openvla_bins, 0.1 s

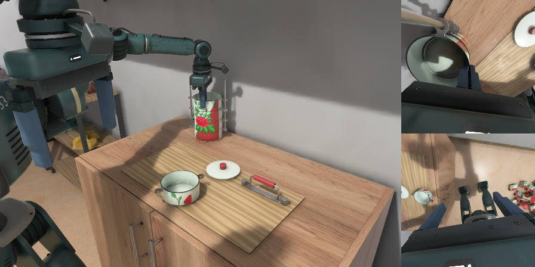R -165 4 402, 4 90 43, -41 41 -82, 110. L 11 -114 1141, 4 90 43, -30 43 -85, 4. Base. Camera 553, -3 -90 -43

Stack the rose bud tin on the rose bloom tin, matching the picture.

128 128 128 128 128 128 255 128 128 128 129 128 128 55 128 128 128
